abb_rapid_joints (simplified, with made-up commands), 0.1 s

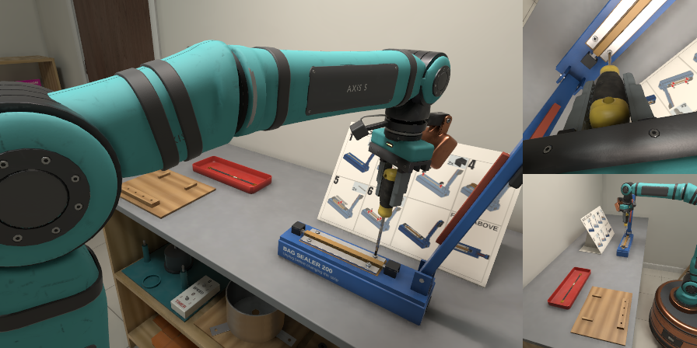R joints 32 1 91 0 89 17, 569 -321 219, -1 1 -100, 76 65 0, 33. Base. Camera -42 -281 518, 85 32 -42, 36 -93 2
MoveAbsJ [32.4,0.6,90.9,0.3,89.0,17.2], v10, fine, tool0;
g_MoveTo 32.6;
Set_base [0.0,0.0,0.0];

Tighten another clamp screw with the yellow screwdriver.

MoveAbsJ [32.5,0.5,91.2,0.6,88.5,53.6], v20, fine, tool0;
g_MoveTo 23.0;
